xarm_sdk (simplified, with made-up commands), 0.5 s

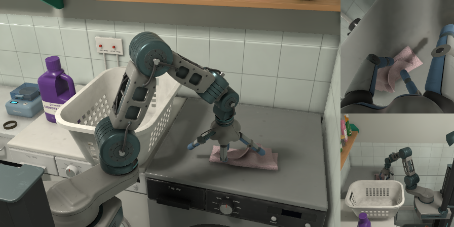R 485 -347 48, 24 -2 -97, 97 9 24, 30, tips 0 -24 157, 124 0 138, 0 25 157, -124 0 138. Camera -529 -492 811, 81 28 -51, 31 -95 -3
arm.set_servo_cartesian([484.6, -346.8, 48.5, 166.2, 2.4, 94.6])
arm.set_gripper_position(159)
arm.move_thumb(0.0, -24.4, 157.3)
arm.move_index(123.9, 0.0, 138.3)
arm.move_middle(0.0, 24.6, 157.3)
arm.move_ring(-124.1, 0.0, 138.1)

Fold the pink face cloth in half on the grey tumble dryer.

arm.set_servo_cartesian([496.3, -380.1, 62.3, 156.4, 2.1, 107.7])
arm.move_thumb(0.0, -24.0, 157.7)
arm.move_index(124.1, 0.0, 138.6)
arm.move_middle(0.0, 24.8, 157.3)
arm.move_ring(-124.3, 0.0, 138.3)
